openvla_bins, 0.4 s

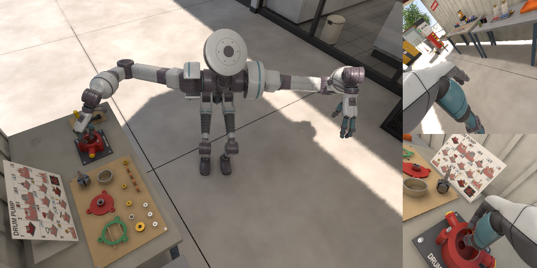R -657 28 1495, -2 69 73, -61 57 -55, 7, tips 22 40 154, 24 78 155, 9 56 78. L 709 -48 1327, 0 66 75, -2 -75 66, 119, tips 21 14 152, 30 -130 154, 6 -130 154. Base. Camera 1230, 0 -66 -75

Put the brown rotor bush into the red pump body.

127 127 133 128 128 128 0 128 128 128 128 128 128 128 128 128 128 128 128 128 128 128 255 128 128 128 128 128 128 128 128 128 128 128 128
